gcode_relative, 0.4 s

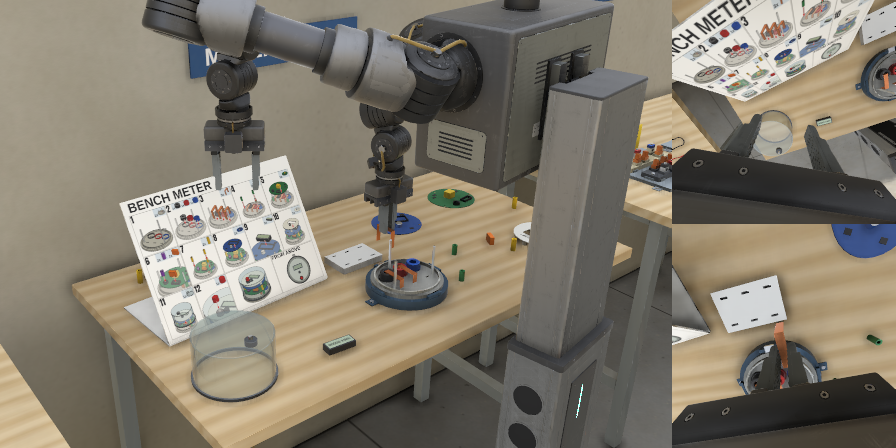R 372 -60 103, 1 1 -100, -17 -99 -1, 11. L 431 340 318, 0 1 -100, -71 -71 0, 60. Base. Camera -636 1223 893, 61 -67 -43, -73 -68 1

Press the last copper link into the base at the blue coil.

T1 G91 G1 X-84.5 Y10.1 Z3.3 A0.0 B0.0 C0.0 S0.0
